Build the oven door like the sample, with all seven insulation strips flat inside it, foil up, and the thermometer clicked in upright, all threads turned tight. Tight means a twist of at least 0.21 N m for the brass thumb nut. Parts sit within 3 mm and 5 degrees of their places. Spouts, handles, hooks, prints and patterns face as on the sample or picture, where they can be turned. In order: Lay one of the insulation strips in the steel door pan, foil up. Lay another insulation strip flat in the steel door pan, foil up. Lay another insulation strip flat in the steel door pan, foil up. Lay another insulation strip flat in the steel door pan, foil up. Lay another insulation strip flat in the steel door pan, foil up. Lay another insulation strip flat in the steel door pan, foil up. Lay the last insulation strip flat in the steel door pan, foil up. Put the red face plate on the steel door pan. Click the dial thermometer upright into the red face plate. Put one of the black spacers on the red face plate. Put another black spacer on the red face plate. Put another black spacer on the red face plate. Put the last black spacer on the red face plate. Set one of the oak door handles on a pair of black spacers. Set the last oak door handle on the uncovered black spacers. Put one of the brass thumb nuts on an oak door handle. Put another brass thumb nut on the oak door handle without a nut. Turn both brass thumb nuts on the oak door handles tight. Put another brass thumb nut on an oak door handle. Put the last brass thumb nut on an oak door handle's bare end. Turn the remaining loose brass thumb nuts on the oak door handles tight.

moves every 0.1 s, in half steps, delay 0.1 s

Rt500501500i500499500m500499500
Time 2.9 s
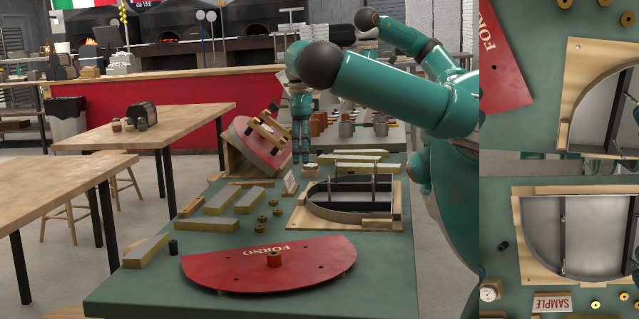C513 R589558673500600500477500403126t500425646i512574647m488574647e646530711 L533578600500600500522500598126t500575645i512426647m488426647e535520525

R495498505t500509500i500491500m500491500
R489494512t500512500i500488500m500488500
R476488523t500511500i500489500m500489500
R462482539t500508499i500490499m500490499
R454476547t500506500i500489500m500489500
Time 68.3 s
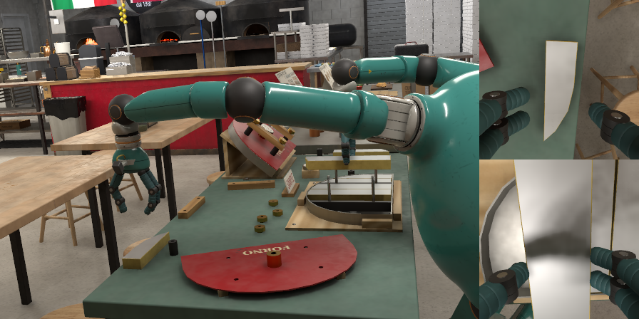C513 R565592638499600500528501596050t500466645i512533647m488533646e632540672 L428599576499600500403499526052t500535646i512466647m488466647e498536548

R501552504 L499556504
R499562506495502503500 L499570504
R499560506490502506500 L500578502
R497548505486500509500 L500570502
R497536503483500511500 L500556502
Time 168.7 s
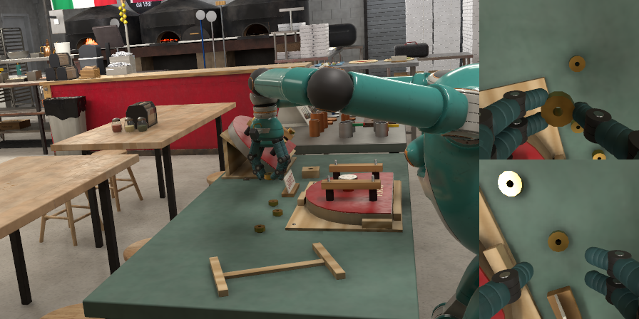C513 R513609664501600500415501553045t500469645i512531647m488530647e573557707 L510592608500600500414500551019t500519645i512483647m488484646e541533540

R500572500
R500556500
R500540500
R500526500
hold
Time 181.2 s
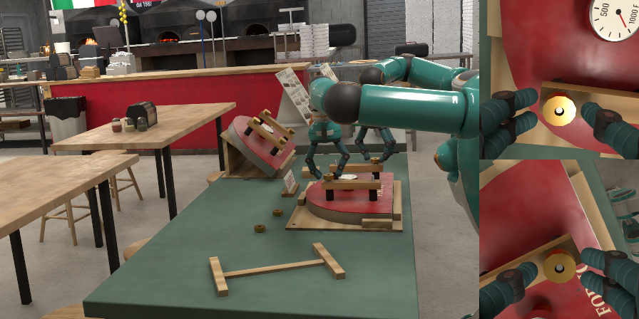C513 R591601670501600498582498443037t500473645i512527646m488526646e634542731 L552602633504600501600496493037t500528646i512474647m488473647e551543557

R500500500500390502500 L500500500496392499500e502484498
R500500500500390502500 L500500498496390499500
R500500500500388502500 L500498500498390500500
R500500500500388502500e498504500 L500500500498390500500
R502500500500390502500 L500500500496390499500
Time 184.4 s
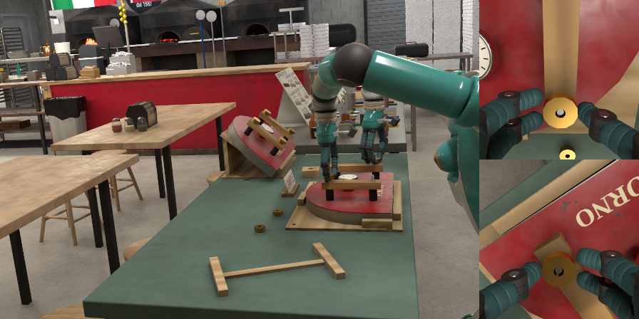C513 R592602670500600501428500430029t500477645i512523646m488523646e632550732 L552603633500600500470500405028t500523646i512478647m488479647e558524561

Rt500499500m500496500 Li500505500m500506500
Rt500499500i500496501m500496501 Li500505500m500506500
Ri500496501m500496501 Li500506500m500503500
Ri500496500m500495500 Li500501499m500502499
Ri500494500m500499500 Lt500491498i500506498m500507497
Rt500505499i500497499m500496499 Lt500484495i500511495m500513495
Rt500513496i500491497m500490496 Lt500481493i500514494m500515494
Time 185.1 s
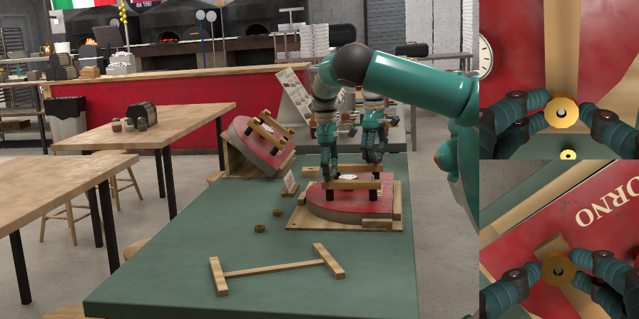C513 R591602670500600501428500430023t500476646i512517647m488517647e632550732 L552603633500600500470500405022t500523645i512484647m488485647e558524561

Rt500517494i500489495m500486495 Lt500482493i500515494m500516494
Ri500489495m500487495 L500498500t500482493
R500500500500504500500i500488495m500487495 L500498500500504500500i500515494
R500500500500524500500i500488496 L500498500500522500500t500481493i500516494
R500500500500550500500 L500498500500546500500
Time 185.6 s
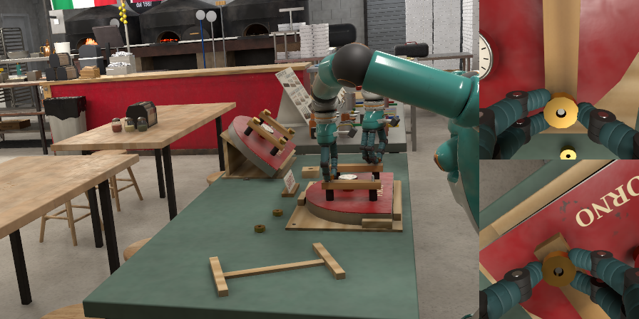C513 R592602670500600501427500431020t500479645i512516646m488516647e632550732 L552603633500600500469500405020t500522645i512485646m488486647e558524561

R500500500500578500500 L498498500500576500500t500480492m500516493e496508499
R500500500500600500500 L498498500500598500500
R500500500500608500500 L498498500500608500500i500517493
R500500500500610500500e504488501 L498498500500610500500
R500500500500610502500 L498498500502610500500
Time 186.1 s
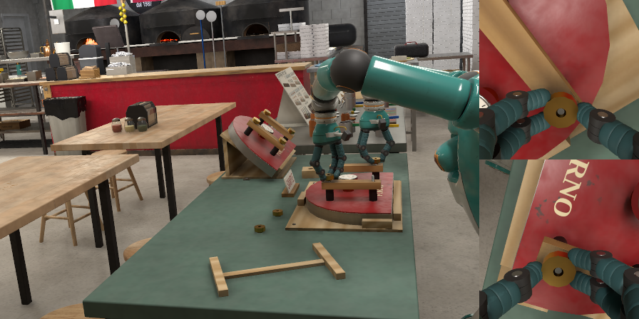C513 R592602670500600501400500498020t500479645i512515646m488516647e632550732 L552603633501600499413500450019t500522645i512484647m488486647e556527560

R500500500500610502500 L498498500502608500500
R500500500500610500500 L498498502502608500500
R500500500500610500500 L498498502500610502500
R500500498500610500500e500492500 L498498502500610502500
R500500500498610500500 L498498502502610500500
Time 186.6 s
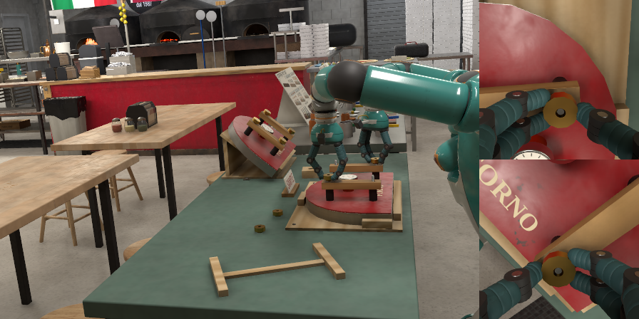C513 R592602670499600501455499590020t500479645i512515647m488516647e633547732 L552603633500600499417501556019t500522645i512484647m488486647e554533559

R498500500498610500500 L497498503502612500500
R498500500500610500500 L497498503502610500500e498510502
R498500500500608500500t500516494m500486495 L497498503500610500500
R498500500500608502500t500519493i500486495m500485495e500492498 L497498503502610500500
R498500500500610500500t500520492i500485494m500483494 L499498504502610500500
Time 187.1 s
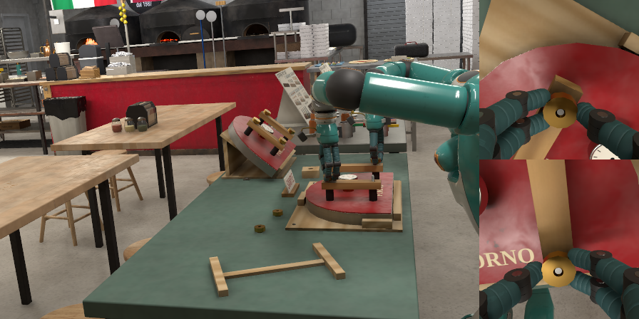C513 R592602670500600500544500590020t500479645i512515647m488516647e633547732 L552603633501600499495501600019t500522645i512484647m488486647e553537558

R498500500500610500500t500521491i500484493m500482493 L499498504502610500500
R498500500500610500500t500518492i500485494m500484494e498490498 L499498504500610500500
R498500500500610500500t500520491m500483493 L501498504500610500500
R500500502500610500500i500483493m500482493 L501498504502610500500
R500500502500610502500t500518493i500485494m500484494 L501498504502612498500e500504502
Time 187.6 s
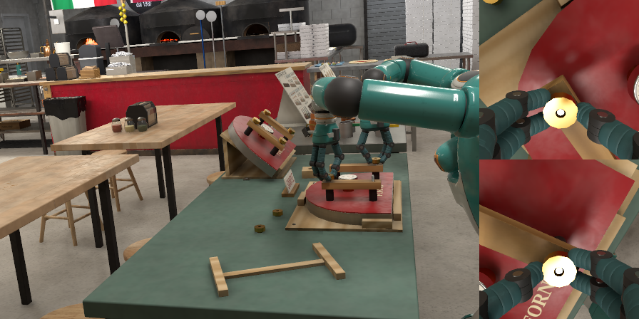C513 R592602670500600500600500499019t500480645i512516647m488516647e633544731 L552604633500600499588500548019t500522645i512484647m488486647e552541558

R500500500500610502500t500515494i500487495m500486495 L501498504500610498500
R500500500500610500500t500514494i500488495m500487495 L501498504500610500500
R500500502500610500500 L502498502500610500500
R500500502500610500500t500515495e504490501 L502498502500610500500
R500500502500610500500 L502498502500610500500
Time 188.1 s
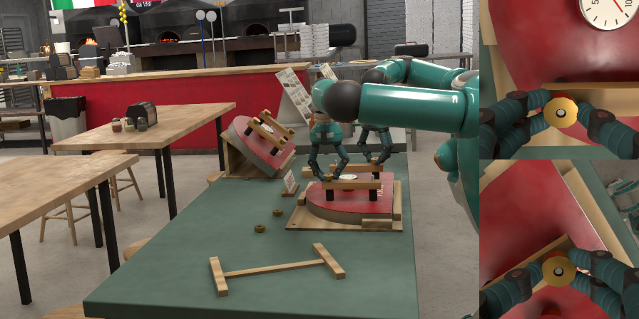C513 R592602670499600500560501420019t500479645i512516646m488516647e634544731 L552604633500600499591499458019t500522645i512485647m488486647e552543558

R500500502500606500500t500517494i500487495m500485495 L502498500500608500500
R500500500500588500500t500519492i500485494m500484494 L502498500500588498500
R500500500500564500500t500518493i500486495m500485494 L502498500500564498500
R500500500500534500500t500515494i500488495m500487495 L502498500500534500500
Ri500488496
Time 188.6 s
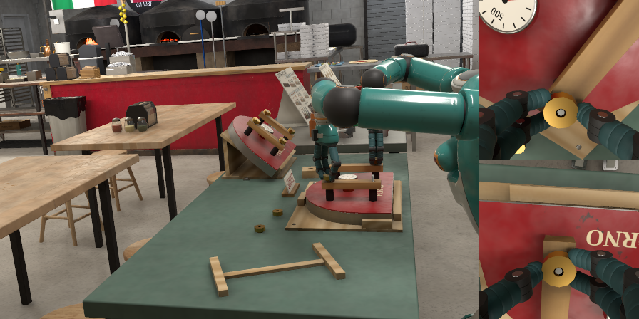C513 R591602670499600501476500403019t500479645i512516646m488516647e634543731 L552604633501600500525500403019t500522645i512485647m488486647e551545558

hold
hold
R500498500t500508498i500494498m500494498 Lt500490497i500509497m500509497
R500496500t500501500i500499500m500499500 L500496500t500499500i500501500m500501500
Rt500499500i500501500m500501500 L500494500t500501500i500499500m500499500
R500494500500498500500t500498500i500503500m500502500 L500494500500498500500t500502500i500497500m500497500
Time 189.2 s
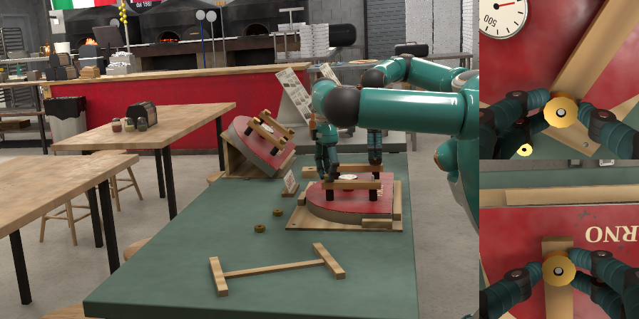C513 R591602670499600500474500403022t500478646i512517647m488517647e634543731 L552603633500600500524500403022t500523645i512483647m488485647e551545558

R500494500500480500500t500497499i500504499m500503499 L500494500500478500500t500503499i500497499m500496499
R500494500500456500500t500493499i500509499m500510499 L500494500500454500500t500506499i500491499m500489499
R502498500500426500500i500508500m500509500e502498500 L500496500500426500500t500507500i500492500
R500500500500402500500t500497500m500506500 L500500500500402500500t500504500e502486500
R500500500500392500500t500501500 L500502498500392500500t500499500m500497500
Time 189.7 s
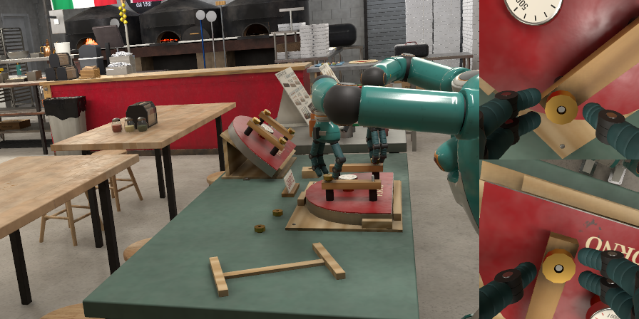C513 R592601670499600500515500401037t500471645i512525646m488526647e634542731 L552602634500600500561500421038t500530645i512475646m488475646e551544558

R500498500500388500500 L500498500500392500500t500497500
R500500500502388500500 L500502500500392498500
R500500500502390500500 L500500500500390500500
R500500500500390500500e500500500 L500500500500390500500e502486500
R502500500500388500500 L500500500500392500500
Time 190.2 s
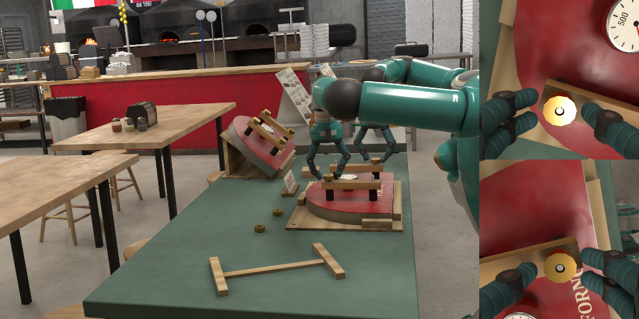C513 R591601670499600500596501473037t500472645i512526647m488527647e634544731 L552602633500600500598500521037t500528645i512474647m488474646e552540558

R502500500500388500500 L500500500500392500500
R500500500500388500500 L500498500500390500500
R500500500500390500500 L498500498500390500500
R500500500500390500500e500500500 L498500500500390500500e504482499
R500500500502390500500 L500500500500392500500
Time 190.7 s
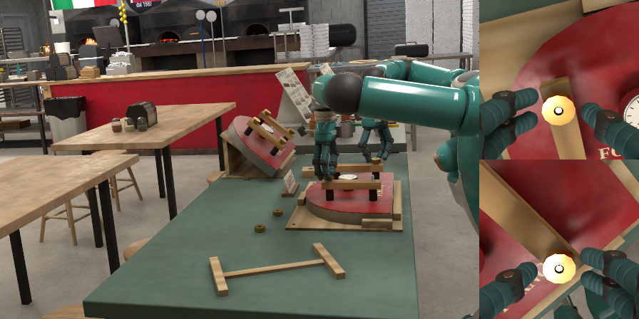C513 R592601670499600500579500561037t500472645i512526647m488527647e634546732 L552602633500600500543500590037t500528645i512474647m488474646e552538558

R500500500500388500500 L502498500500392500500
R500502500500388500500 L500500500500392500500
R500500500500390500500 L500500500500390500500
R500500500500390500500e498502500 L500500500500390500500e507480506
R500500500500390500500 L500500500500392500500
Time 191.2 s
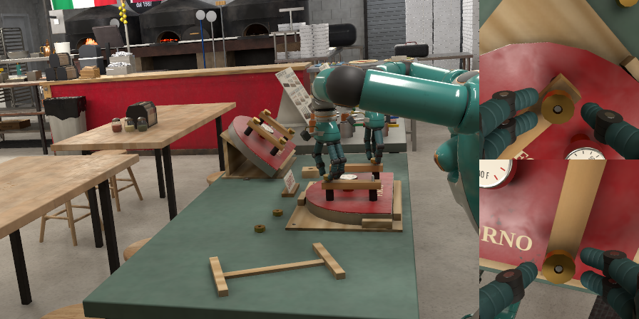C513 R592601670500600500488500599037t500472645i512526647m488527647e633547732 L552602633500600500445500584037t500528645i512474647m488474646e553534558

R500498502500388500500 L500498500500392500500
R500500500500388500500 L500500500500390500500
R498500500500390500500e498502500 L500500500500390500500
R500500500502390500500 L502500500500392500500
R500500500500388500500 L502500500500392500500
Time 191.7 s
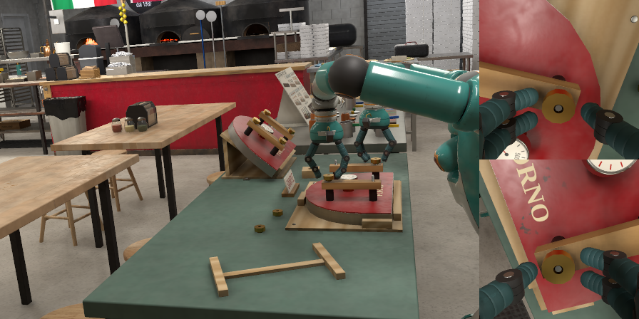C513 R591601670499600501405499531037t500472645i512526647m488527647e633548732 L552602633500600500401500487037t500528645i512474647m488474646e555528559

R500502500500388500500 L500502500500392500500e509478504
R500502500500390500500 L500502500500392500500
R500502500500394500500 L500502500500394500500
R500506500500412500500 L500506500500412500500
R500506500500436500500 L500506502500436500500
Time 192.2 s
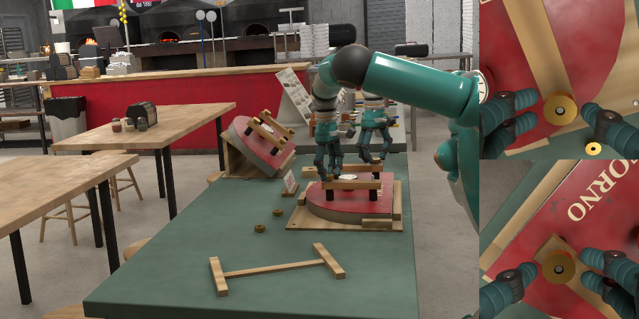C513 R592602670499600500421500439037t500472645i512526647m488527647e633551732 L552603633500600500453499412037t500528645i512474647m488474646e558524561

R500506500500466500500e498496498 L500506500500466500500
R500502500500488500500
hold
hold
Rt500503501i500496500m500496500 Lt500497500i500504500m500504500
Rt500504501i500495500m500495500 Lt500496500i500505500
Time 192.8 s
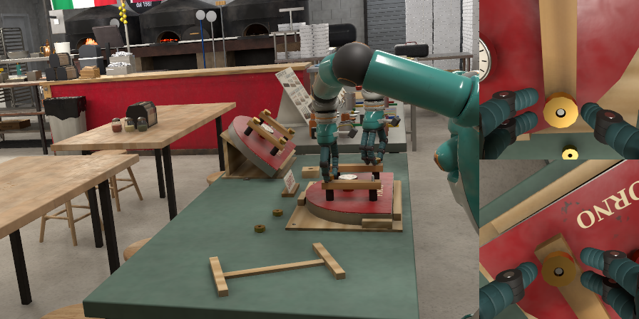C513 R592602670500600500431500427037t500472645i512526647m488527647e633551732 L552603633500600499467499406037t500528645i512474647m488474646e558523561

Rt500504500i500495500m500495500 Li500505500m500504500
Rt500506500i500495500m500495500 Lt500496501i500505500m500504500
Rt500506500i500495500m500495500 Lt500501500i500505500m500504500
Rt500501500i500495500m500495500 Li500505500m500504500
Rt500499499i500495500m500495500 Lt500502500i500505500m500504500
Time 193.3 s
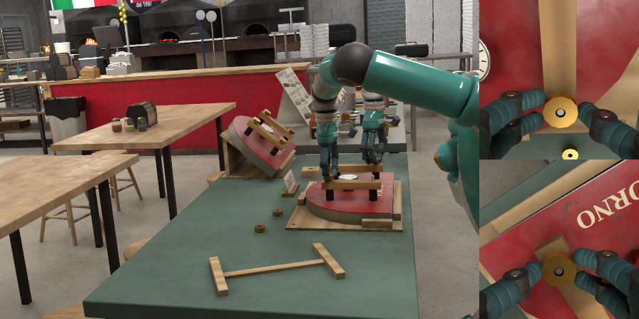C513 R592602670500600500431500428024t500478646i512519647m488519647e633551732 L552603633500600499466499406027t500525645i512482647m488480646e558523561

Ri500499500m500495500 Li500505500m500504500
Rt500508498i500497499m500497499 Li500502500m500504500
Rt500517495i500491497m500492497 Li500500499m500504500
Rt500522492i500486494m500488494 Li500500499m500505500
Rt500517494i500488495m500489495 Lt500495499i500505499m500503499
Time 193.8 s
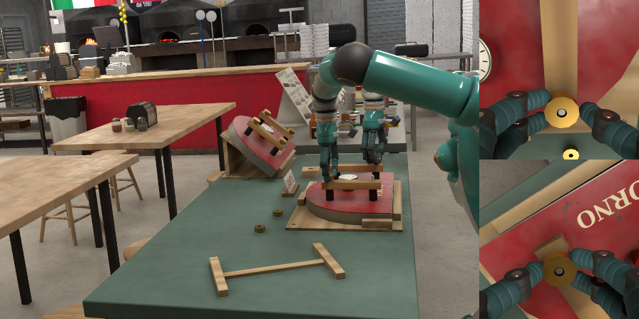C513 R592602670500600500431500428020t500480645i512517647m488516647e633551732 L552603633500600500466499406025t500526646i512484647m488485647e558523561

Lt500487496i500511497m500508497
Rm500490496 Lt500484494i500513495m500510495
R500500498500504500500 L498500498500504500500t500486495m500511495
R500500498500524500500 L498500500500522500500t500486495i500513495
R500500498500550500500 L498498500500546500500t500485495i500514495m500512496
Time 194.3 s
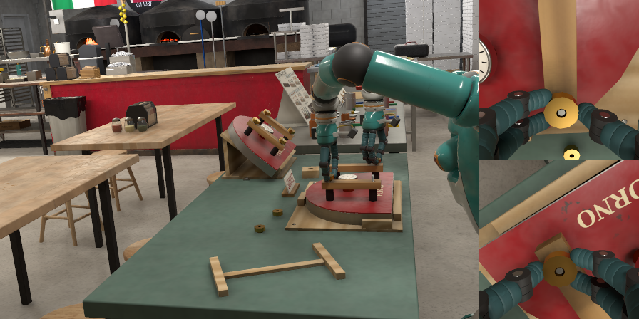C513 R592602670500600500429500430020t500480645i512517646m488516646e633551732 L552604633500600500463500407021t500523645i512486646m488486646e558523561

R498500498500580500500t500518493i500487495m500488495 L498498500500576500500t500483494i500516494m500513495
R498500500500600500500t500520492i500485494m500487495 L498500498500598500500t500481493i500517493m500515494
R498500500500610500500t500522491i500483494m500485494 L498498500500606500500t500480493i500518493m500516494e495512497
R498500500500612500500 L498498500500608500500
R498500500500610500500 L498500500500610500500
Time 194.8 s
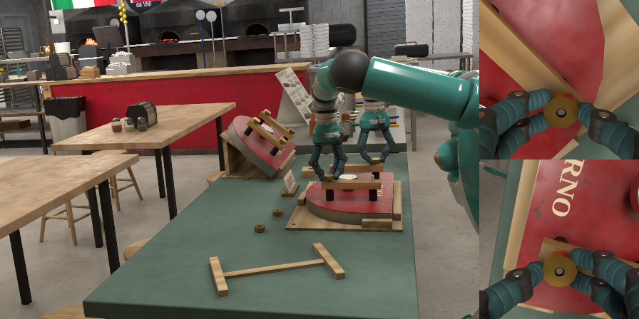C513 R592602670500600500400500505019t500480645i512517646m488516646e633550732 L552603633500600499408500461020t500523645i512486647m488486646e556527560

R498500500500610500500e502488500 L496500499500610500500
R498500500500612500500 L496500501500610500500
R498498500500612500500 L496500501500610500500
R498500500500610500500 L498500502502610500500i500519492m500516493
R498500500500610500500 L498500502502610500500
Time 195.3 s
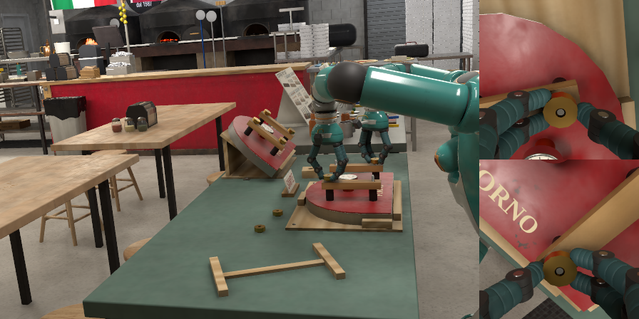C513 R592602670500600500462500593019t500480645i512517647m488516646e633548732 L552604633501600499425501567020t500522645i512485647m488486647e554534559

R498500502500612500500 L497500503502610500500e498508500
R498500502500612500500 L497500503500610500500
R498500502500612500500t500519492i500485494m500487495 L497500503500610500500
R498500502500610500500t500520492i500484494m500486495e500490498 L497500503502608500500
R498500502500610500500t500519492i500485494m500487495 L499500504502610500500
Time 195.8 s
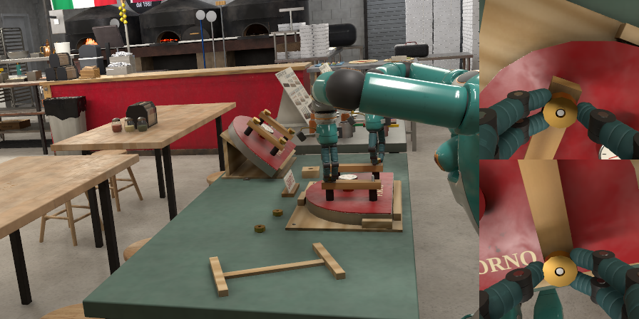C513 R592602670500600500560500580019t500480645i512517647m488516646e633547732 L552604633500600499517501599020t500522645i512485647m488485647e553537558

R500500502500610500500t500520492i500484494m500486495 L499500504502610500500
R500500502500612500500t500521491i500483493m500485494 L499500504500610500500
R500500502500612500500e500490498 L501500504500610500500
R500500502500610500500 L501500504500610498500
R500500502500610500500t500519492i500484494m500487495 L501500504500610498500
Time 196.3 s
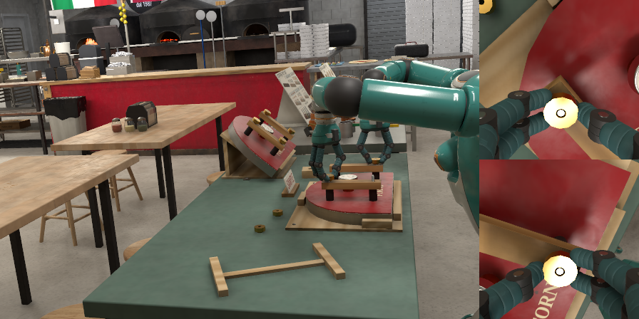C513 R591603670499600500600501499019t500480645i512517646m488516646e634545732 L552604633500600499589501546020t500523645i512486647m488486646e552540558

R500500502500610500500t500517493i500485494m500488495 L501500504500610500500
R500500500500612500500t500515494i500488495m500490496 L502500502500610500500
R500500500500610500500e502490498 L503500503500610498500e498504498
R500500500498610500500 L502500502500610498500t500483494i500517493m500514495
R502500500498612500500 L502500500500610500500t500486495i500515494m500512496
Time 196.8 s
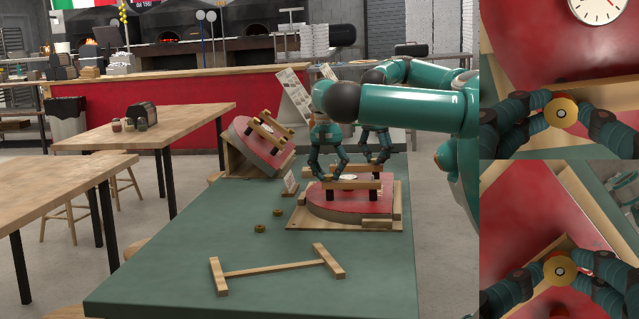C513 R591603670499600501551501414020t500480645i512518646m488516646e633544731 L552604633500600499585499448020t500523645i512486647m488486646e552543558

R502500500500608500500 L502500500500606500500t500487495i500514494m500511496
R500500498500588500500t500515495 L502500500500586500500
R500500498500562500500 L502500500500562500500
R500498498500534500500t500516494i500487495m500489496 L502500498500534500500
Rt500518493i500485495m500488496
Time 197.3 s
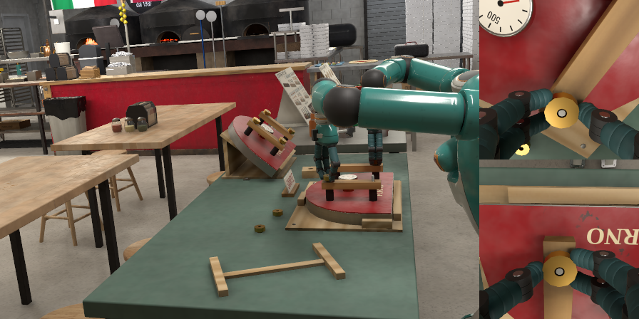C513 R591603670499600501476500403020t500480646i512517646m488516646e634543731 L552604634500600500525500403021t500524645i512486646m488486646e551545558

Rt500520492i500484494m500486495 Lt500485495i500515494
Rt500521491i500483494 Lt500483494i500516493m500513495
Rt500516494i500487496m500489496 Lt500486495i500513495m500510496
Rt500506498i500496499m500496499 L500498498t500495499i500504499m500504499
R500496500t500499500i500501500m500501500 L500496498t500501500i500499500m500499500
Rt500498500i500502500m500502500 Lt500502500i500498500m500498500
R500496500500496500500t500497500i500503500m500503500 L500494500500496500500t500503500i500497500m500497500
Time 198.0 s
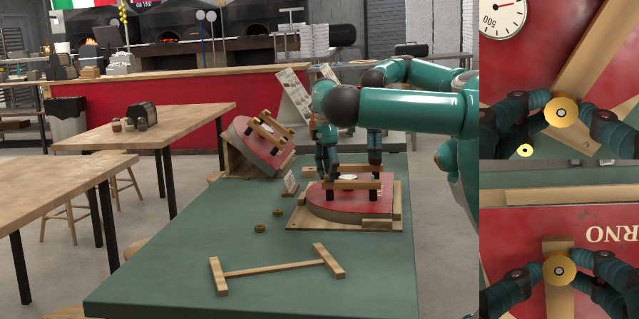C513 R591602670499600501474500404023t500478646i512519647m488517647e634543731 L552604633500600500523500403024t500525645i512484647m488484647e551545558

R500494500500480500500t500496500i500504500m500504500 L500494500500478500500t500504500i500497500m500496500
R500494500500456500500t500494500i500507500m500508500e500492498 L500494500500454500500t500505500i500490499m500490499
R500496500500426500500t500497500 L500498500500426500500t500502500m500491500
R500498500500402500500m500505500 L500500500500402500500t500499500m500494500
R502502500500392500500 L500500500500392500500i500497500e502486498
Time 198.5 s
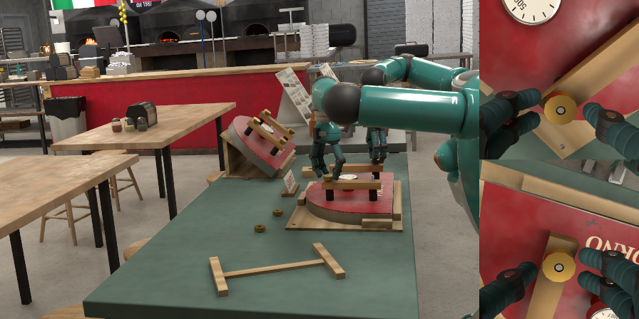C513 R591601670499600500525500403036t500472646i512526647m488525647e634543731 L552603633500600500569499428038t500529645i512475646m488474647e551544558

R500500500502390500500 L498498500500392500500
R500500500502388500500 L500498500500392500500
R500500500500388498500 L500502500500390500500
R500500500500390498500e498500500 L500500500500390500500
R500500500500390500500 L500500500500390500500e502484498
